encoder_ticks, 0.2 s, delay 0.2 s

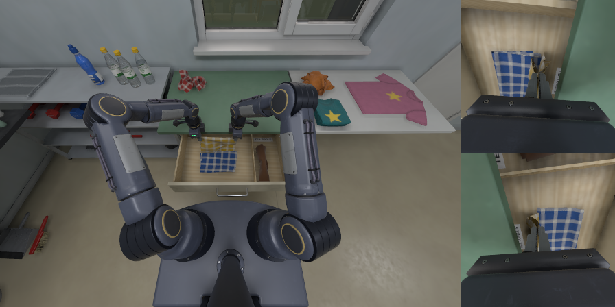R joints -17 66 -3 76 -20 45 -59, 549 -29 760, 1 5 -100, -100 1 -1, 3. L joints 17 60 27 82 -54 53 -55, 550 175 761, 0 -5 -100, 100 -1 0, 4. Torso joints 485. Base. Head 0 60. Camera 41 1 1481, 49 0 -87, 0 -100 0
1852,2793,2013,2909,1822,2558,1377,3,2243,2735,2356,2986,1436,2656,1422,4,485,0,0,2048,2048,2733

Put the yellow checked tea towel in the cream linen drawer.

1839,2784,2003,2980,1814,2501,1402,2,2250,2721,2336,3055,1415,2607,1461,2,485,0,0,2048,2048,2733
